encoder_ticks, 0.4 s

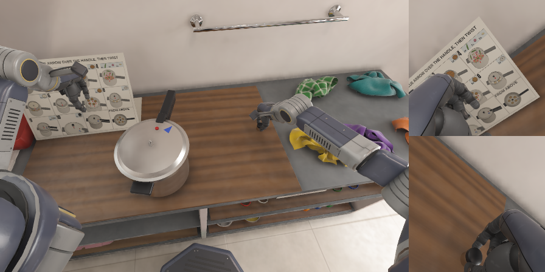R joints 29 64 -89 67 49 -46 27, 628 -102 82, 0 0 -100, 94 34 0, 10, tips 14 29 124, 15 64 125, 6 44 68, -10 40 60, -21 41 55. L joints 83 60 -61 100 49 -85 19, 463 465 255, 0 0 -100, -94 -34 0, 24, tips 15 -20 124, 15 -74 125, 6 -43 74, -10 -40 66, -21 -39 60. Torso joints 643. Base. Head 12 54. Camera 105 16 694, 57 12 -82, 20 -98 0
2381,2774,1031,2809,2605,1523,2359,10,14,29,124,15,64,125,6,44,68,-10,40,60,-21,41,55,2992,2734,1349,3190,2600,1080,2261,24,15,-20,124,15,-74,125,6,-43,74,-10,-40,66,-21,-39,60,643,0,0,2048,2179,2668

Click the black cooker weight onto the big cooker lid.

2387,2801,1052,2840,2623,1481,2357,0,19,60,112,20,35,112,6,44,63,-10,41,57,-21,41,51,2991,2735,1350,3190,2600,1080,2261,24,15,-20,124,15,-73,125,6,-43,74,-10,-40,66,-21,-39,59,643,0,0,2048,2179,2668
